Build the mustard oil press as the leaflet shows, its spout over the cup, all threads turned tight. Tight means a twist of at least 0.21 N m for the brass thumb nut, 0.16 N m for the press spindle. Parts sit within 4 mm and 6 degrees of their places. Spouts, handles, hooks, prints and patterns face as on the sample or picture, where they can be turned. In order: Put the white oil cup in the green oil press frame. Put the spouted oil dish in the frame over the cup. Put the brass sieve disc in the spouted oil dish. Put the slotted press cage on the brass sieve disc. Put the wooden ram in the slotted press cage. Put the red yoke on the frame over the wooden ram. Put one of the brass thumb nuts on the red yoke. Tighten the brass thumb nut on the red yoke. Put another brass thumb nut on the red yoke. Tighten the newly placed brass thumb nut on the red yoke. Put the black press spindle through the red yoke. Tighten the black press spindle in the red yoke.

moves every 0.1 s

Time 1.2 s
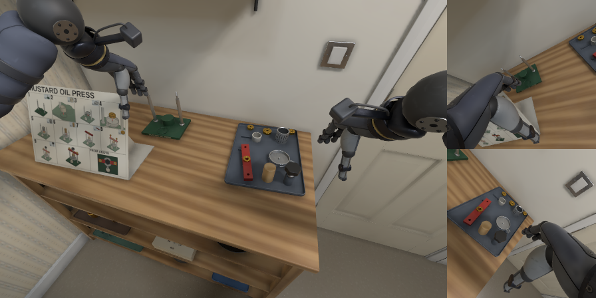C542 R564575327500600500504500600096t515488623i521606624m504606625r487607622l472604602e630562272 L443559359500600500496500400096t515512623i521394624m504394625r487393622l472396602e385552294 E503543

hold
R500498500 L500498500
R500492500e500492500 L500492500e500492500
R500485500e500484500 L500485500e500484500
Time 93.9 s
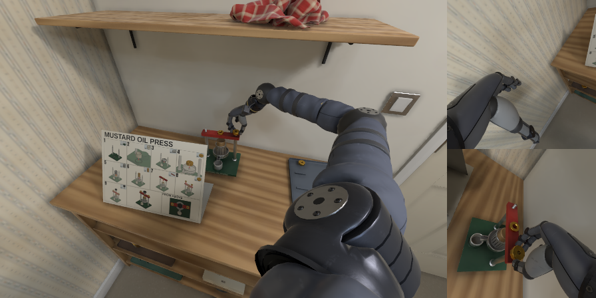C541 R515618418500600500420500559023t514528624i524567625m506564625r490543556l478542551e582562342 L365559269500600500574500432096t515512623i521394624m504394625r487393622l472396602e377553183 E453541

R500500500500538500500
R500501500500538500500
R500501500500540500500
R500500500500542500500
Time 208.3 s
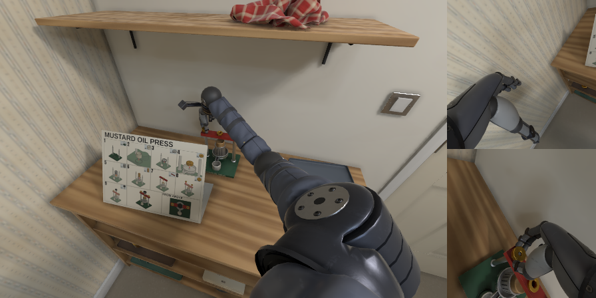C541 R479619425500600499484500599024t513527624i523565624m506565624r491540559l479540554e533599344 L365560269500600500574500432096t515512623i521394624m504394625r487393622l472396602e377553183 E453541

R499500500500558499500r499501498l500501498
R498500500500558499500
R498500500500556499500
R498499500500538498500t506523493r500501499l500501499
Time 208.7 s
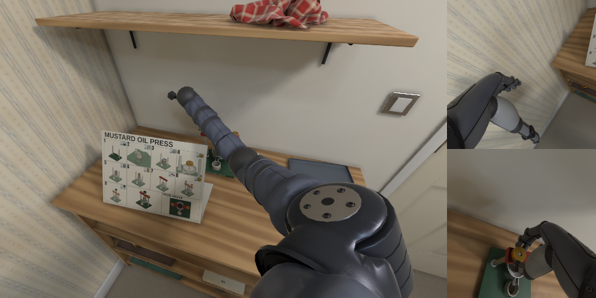C541 R479619425499600500554501584023t513527624i524565624m506565624r490541557l478541552e513593344 L365560269500600500574500432096t515512623i521394624m504394625r487393622l472396602e377553183 E453541

R499499500500516498500
hold
Rr500501499
Rt505520494i498492498m499491497
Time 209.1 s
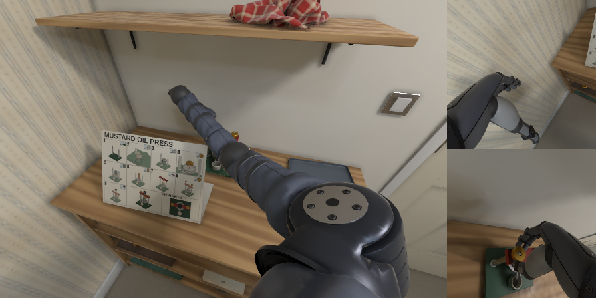C541 R479619425500600501573500569023t513527624i524565624m506565625r490542556l478542551e509589345 L365560269500600500574500432096t515512623i521394624m504394625r487393622l472396602e377553183 E453541

Rt502508498i499497499m500496499
R499500501499498500500t499500500i500501500m500501500r500499500
R499500500499494500500t500498500i501501500m501502500
R499500500499489500500t500497500i500503500m500503500
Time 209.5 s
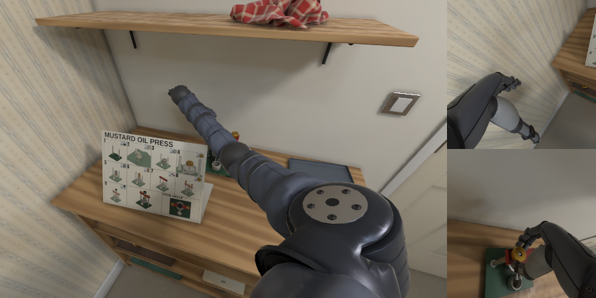C541 R479619425500600501571500570026t513525624i524566625m506566625r490542556l478542551e510590345 L365560269500600500574500432096t515512623i521394624m504394625r487393622l472396602e377553183 E453541

R499500500499476500500t500496500i500504500m500504500
R499500500499461500500i500503500
R501500500500452500500m500503500r500500501l500500501e545519499
R502500500500450501500t501499500i500501500r500499504l500499501
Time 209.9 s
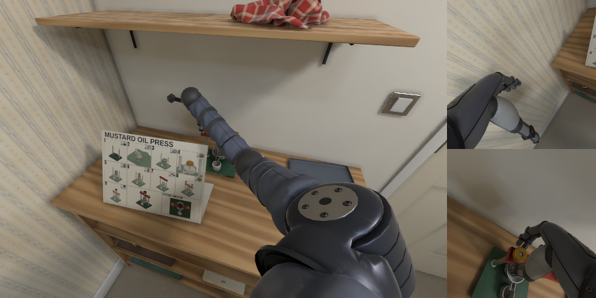C541 R479619425500600500528500596034t513521624i524570625m506571625r490541557l478542551e523597344 L365560269500600500574500432096t515512623i521394624m504394625r487393622l472396602e377553183 E453541

R501500500500449501500t502500500i500502500m500502500r500499503l501498505
R500500500500449501500r500499506l500499503
R500499500500450501500l501498504
R500500500499450501500r500500504l501498503
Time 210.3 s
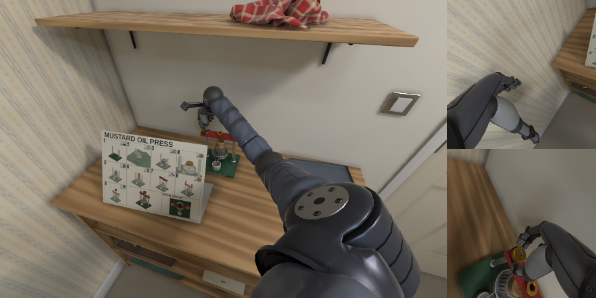C541 R479619425501600500456500590036t514521624i524572625m506573625r490540563l478540556e537598345 L365560269500600500574500432096t515512623i521394624m504394625r487393622l472396602e377553183 E453541

R500500500499449501500r500500502l501499503
R500499500500450501500r500500502
R500499500500454501500i500501500l500500501
R500499500500460501500l500500501
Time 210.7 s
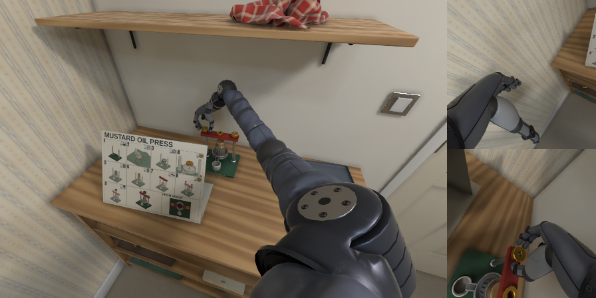C541 R479619425501600500408501539037t514521624i524572625m506573625r490540565l479539558e535589349 L365560269500600500574500432096t515512623i521394624m504394625r487393622l472396602e377553183 E453541

R499499500500466501500
R500500500500478500500
R500499499
hold
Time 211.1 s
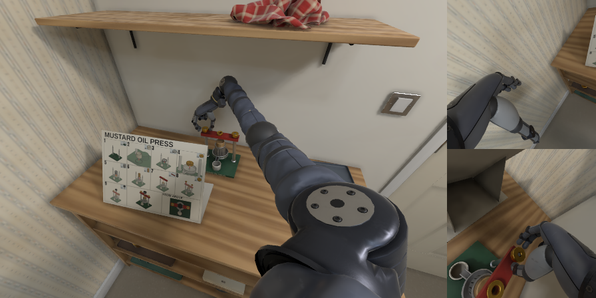C541 R479619425500600500400500507037t514521624i524573625m506573625r490540566l479539559e528578353 L365560269500600500574500432096t515512623i521394624m504394625r487393622l472396602e377553183 E453541

R501500500
hold
Rt501503500i500497500m500496500
R500500500t501504500i500491500
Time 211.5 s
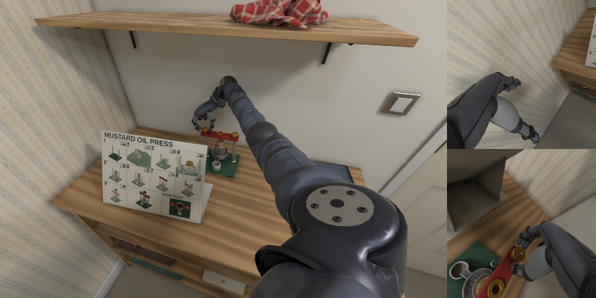C541 R479619425500600500400500507036t515522624i524572625m506572625r490540566l479539559e528578353 L365560269500600500574500432096t515512623i521394624m504394625r487393622l472396602e377553183 E453541

R500500500500501500500t500504500i500495500m500495500
Rt500499500i500497500m500495500
R501500500500501500500t500499500i500501500m500501500
R500500500500503500500t501509499i499497500m500498499r500500499l500501499
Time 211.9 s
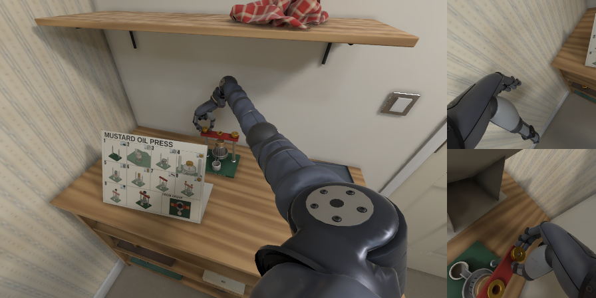C541 R479619425500600500400500508029t515523624i524567625m506567625r490540566l479539559e528579353 L365560269500600500574500432096t515512623i521394624m504394625r487393622l472396602e377553183 E453541

R500500500500505500500t502519495i498492498m500493497r500500497l500501498
R500499500500512500500t502525492i498488497m500489496l501500497
R500500500500521500500r500500497l501501497
R499500500500536500500t503524492i499487496m499489496r500500497e516536485
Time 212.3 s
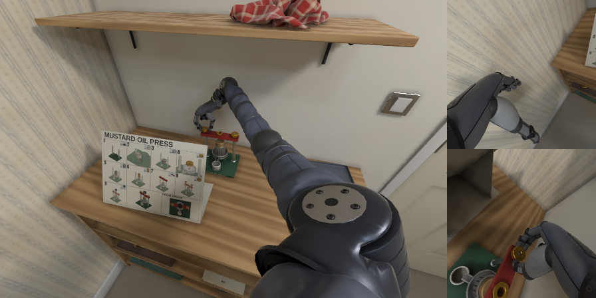C541 R479619425500600500403500526024t515527624i524565625m506566624r490540563l479539556e533585351 L365560269500600500574500432096t515512623i521394624m504394625r487393622l472396602e377553183 E453541

R500500501500548500500t503523493r500500497l500500498
R500500501501554500500r500500497l500500498
R499500500501554499500m500491497l500500498e497522487
R499500500500555500500t504524492r500501497l500501498
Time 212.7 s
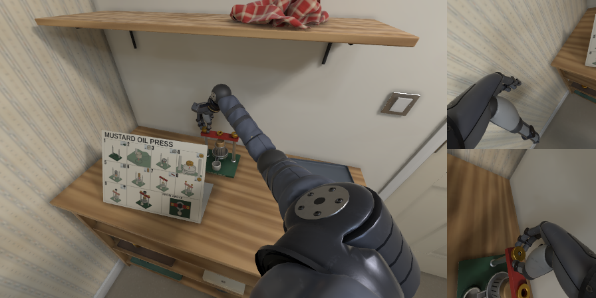C541 R479619425500600500437500578023t514527624i525565625m505564624r490540559l479540554e536598345 L365560269500600500574500432096t515512623i521394624m504394625r487393622l472396602e377553183 E453541

R499500501500557500500
R499500501500558499500
R499500501500558499500r499501499l500501499
R499500501500557499500
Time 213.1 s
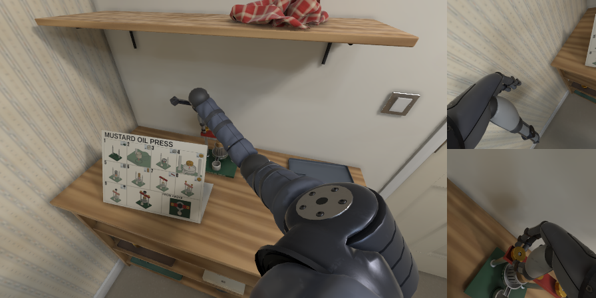C540 R479619425499600500525500597023t513526624i525564625m506564624r490541557l479541552e522599343 L365560269500600500574500432096t515512623i521394624m504394625r487393622l472396602e377553184 E453541

R499500501500556499500
R499499500500539499500t506524493i497489497r500502499
R499499500499517499500
Rt507522493i498490497
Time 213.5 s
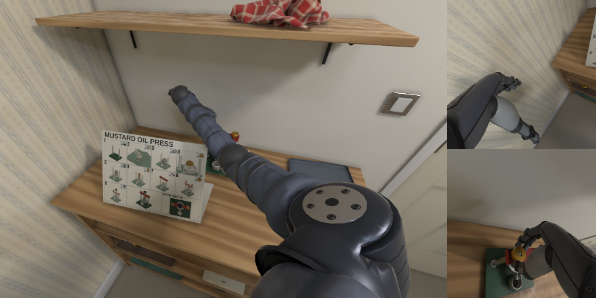C541 R479619425500600501572500569023t513527624i524564625m505565625r490543556l478542551e508590344 L365560269500600500574500432096t515512623i521394624m504394625r487393622l472396602e377553183 E453541

Rt507520494i498490497m500492497
Rt505517495i498492497m500494497
R499500501500499500500t501507498i499496499m500497499
R499500501500498500500t499500500i501500500m500501500
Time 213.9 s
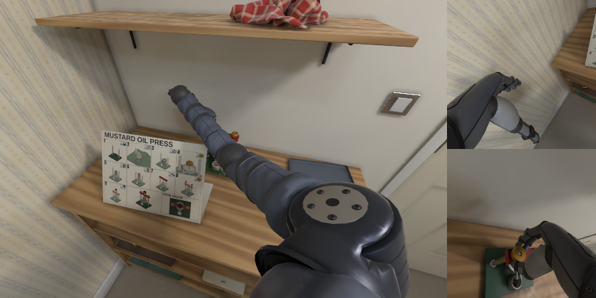C541 R479619425500600500572500569024t514526624i524565625m505565624r490543556l478542551e508590344 L365560269500600500574500432096t515512623i521394624m504394625r487393622l472396602e377553183 E453541

R499500501499494500500t499498500i500502500m500502500
R499500500499489500500t500498500i500503500m500503500
R500501500499476500500t500497500i500504500m500504500
R500501500499461500500t501496500i500505500m501506500r500498504l500498502e537522498
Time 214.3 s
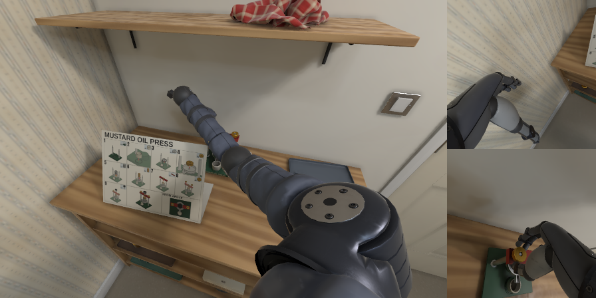C541 R479619425500600500558500581031t513523624i524568625m505569625r490543556l478542551e512594343 L365560269500600500574500432096t515512623i521394624m504394625r487393622l472396602e377553183 E453541

R501500500500452500500t501497500i500504500r500499503l501498503
R501499499500449501500t502499500i500503500m501502500r500498507l501498504
R501500499499449501500l500499505
R500500500500450500500r500500504
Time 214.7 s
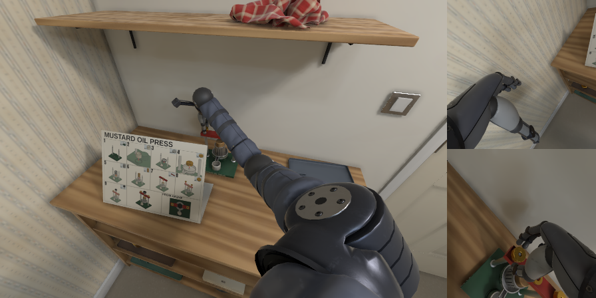C541 R479619425500600500490500600037t515520624i524572625m506573625r490540563l479539556e529600343 L365560269500600500574500432096t515512623i521394624m504394625r487393622l472396602e377553183 E453541

R500500501500450501500r500500502l500500503
R500500500499449501500r500500502
R501499500499449501500
R500499501500450501500l501500501
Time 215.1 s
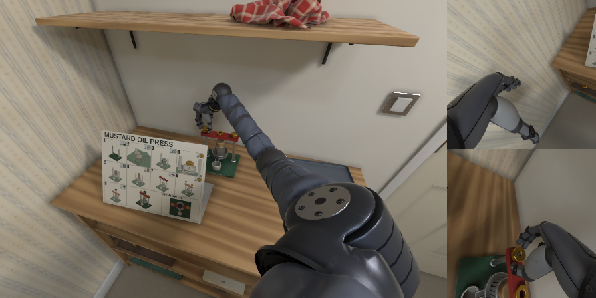C541 R479619425501600500426501567037t515520624i524573625m506573625r490541565l478539559e536595346 L365560269500600500574500432096t515512623i521394624m504394625r487393622l472396602e377553183 E453541

R500500500500455501500
R500499500500461501500
R500500500500466501500
R499499499500478501500
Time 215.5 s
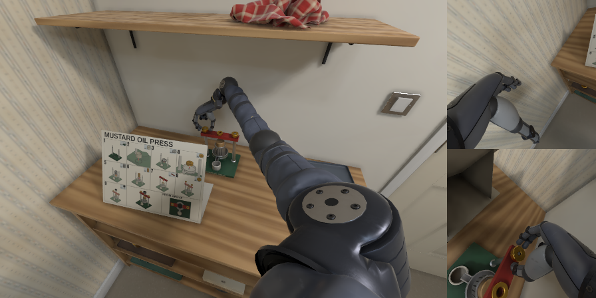C541 R479619425500600500401500514037t515520624i524573625m506573625r490541566l479539560e529582352 L365560269500600500574500432096t515512623i521394624m504394625r487393622l472396602e377553183 E453541

hold
hold
hold
hold
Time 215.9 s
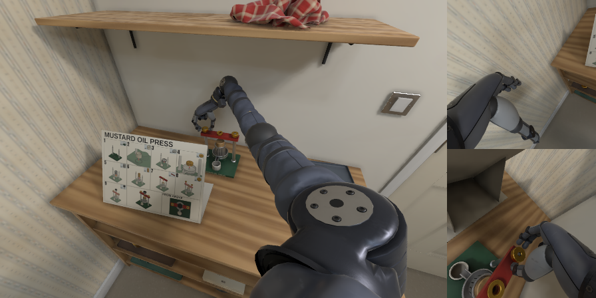C541 R479619425500600500400500507037t515520624i524573625m506573625r490541566l479539560e527579353 L365560269500600500574500432096t515512623i521394624m504394625r487393622l472396602e377553183 E453541

Rt500503500i500497500m500498500
Rt500504500i500496500m500496500
R500500500500501500500t500504500i500496500
Rt500504500i500496500m500496500
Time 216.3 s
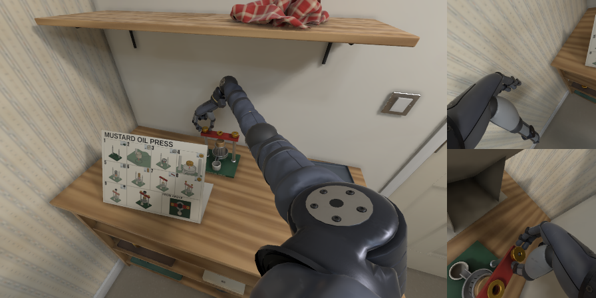C541 R479619425500600500400500508031t515523624i524569625m506569625r490541566l479539560e528579353 L365560269500600500574500432096t515512623i521394624m504394625r487393622l472396602e377553183 E453541

R500500500500503500500t500499500i500496500m500496500
R500500500500505500500t500498500i500496500m500496500
R500500500500512500500t501507499i499498500m500499500
R501500500500522499500t502518496i499494498m500495498r500500497l500500498e512527490
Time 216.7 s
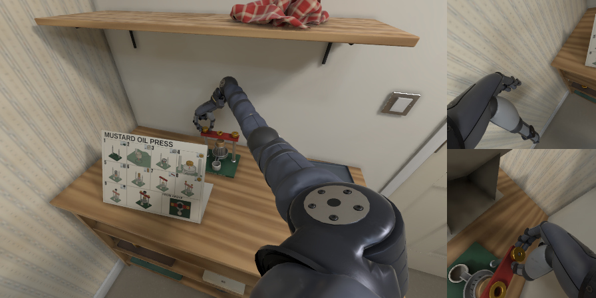C541 R479619425500600500401500517028t515523624i524565625m506566625r490541566l479539560e530583352 L365560269500600500574500432096t515512623i521394624m504394625r487393622l472396602e377553183 E453541

R501500500500536499500t503526493i498490497m499491496
R500500500500547500500m499490496r500500497l501500497
R499500500500554500500t503524492i498487496m499489496r500500497l501501497
R499500500500557500500i498486496m500489496
